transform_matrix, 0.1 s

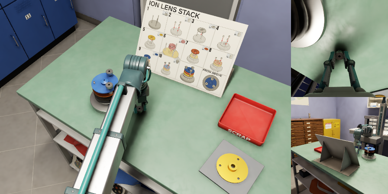R 740 243 31, 0 0 -100, 81 -59 0, 23. Camera 273 -124 845, 50 36 -78, 55 -83 -3
matrix: 0.593 0.805 -0.002 0.740 0.805 -0.593 0.001 0.243 0.000 -0.002 -1.000 0.031; gripper: 0.023

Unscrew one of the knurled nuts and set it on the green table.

matrix: 0.592 0.806 -0.003 0.740 0.806 -0.592 0.000 0.243 -0.001 -0.002 -1.000 0.030; gripper: 0.037
